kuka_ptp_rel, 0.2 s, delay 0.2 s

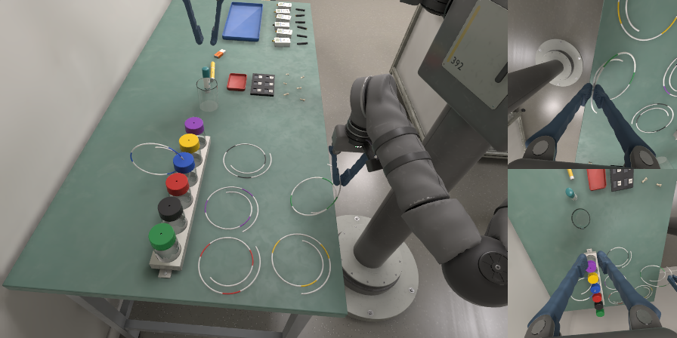R joints 95 37 -76 62 137 -136 4, 650 -334 1093, -1 0 -100, -95 31 0, 20. L joints 64 25 -76 122 118 -132 32, 379 49 889, 1 2 -100, 96 -29 1, 2. Camera 727 450 1490, -18 -61 -77, -97 24 3

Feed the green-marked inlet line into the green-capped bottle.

R: GRIP(20.6)
L: PTP_REL {A1 4.07, A2 -1.62, A3 0.58, A4 -5.65, A5 3.47, A6 -3.96, A7 -8.08}
L: GRIP(0.0)
